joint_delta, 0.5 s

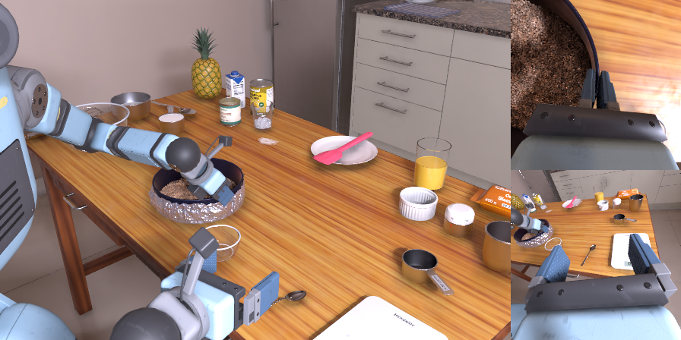R joints 17 10 -18 126 -124 60 -23, 524 -62 1008, 49 86 -12, 87 -50 2, 94. L joints -10 57 -7 134 20 -94 -102, 420 461 821, 43 38 -82, 68 -73 1, 7. Torso joints 220. Camera 607 -621 1461, -9 88 -46, 100 9 -2

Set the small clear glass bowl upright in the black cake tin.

L503500496500496496499533
